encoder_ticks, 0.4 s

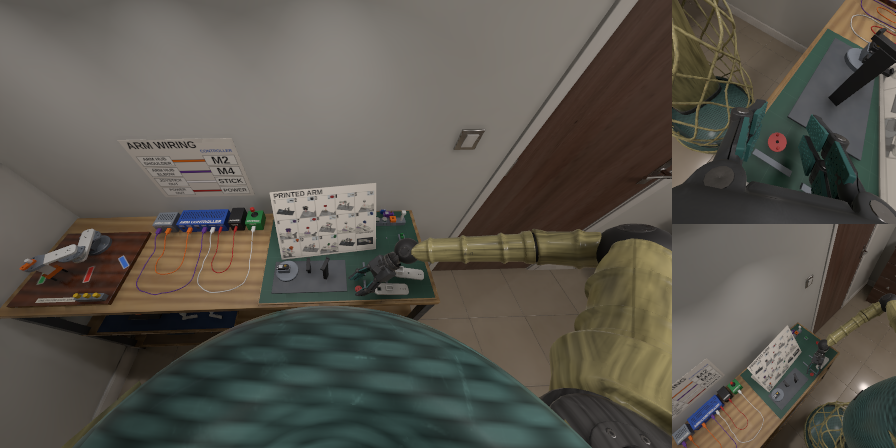R joints 74 51 62 117 110 32 -73, 467 -60 63, -27 65 -71, 92 39 0, 54. Torso joints 843. Head 4 52. Camera 125 4 883, 61 4 -79, 7 -100 0
2889,2625,2759,3378,3304,2416,1214,54,843,2091,2645

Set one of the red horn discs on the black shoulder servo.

2880,2613,2752,3366,3294,2407,1216,41,843,2093,2645
